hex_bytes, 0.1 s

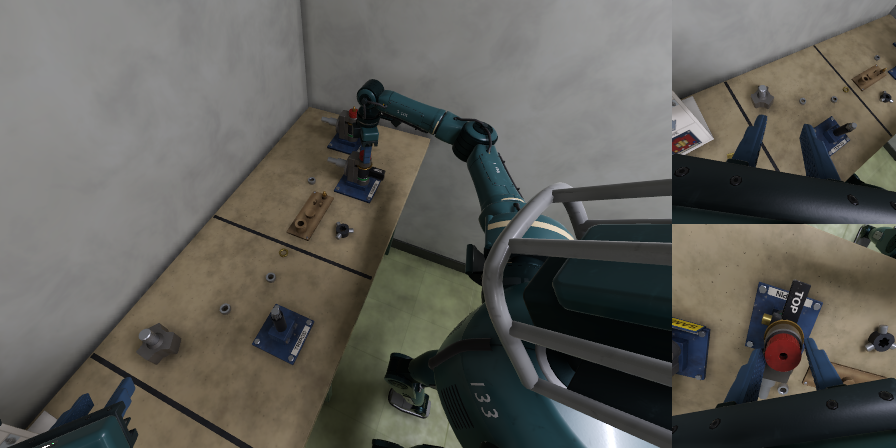R 98 663 786, 1 100 0, 11 0 -99, 47. L -297 453 59, -28 71 65, 92 1 39, 40. Base. Camera 819, 0 80 60, 100 0 0

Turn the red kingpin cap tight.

8008008008028026AE936800800800800800800A35800800800
